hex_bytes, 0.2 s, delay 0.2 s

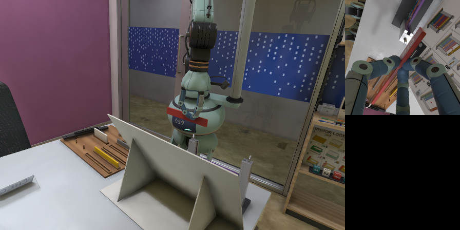R 84 234 653, -1 100 1, -63 0 -77, 1, tips 0 -12 146, 4 5 145, -7 5 143. Base. Camera 491, 2 34 94, 100 -7 0

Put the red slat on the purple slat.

A4F80F81B8057FD7F2F25800800800800800800800800800800800800
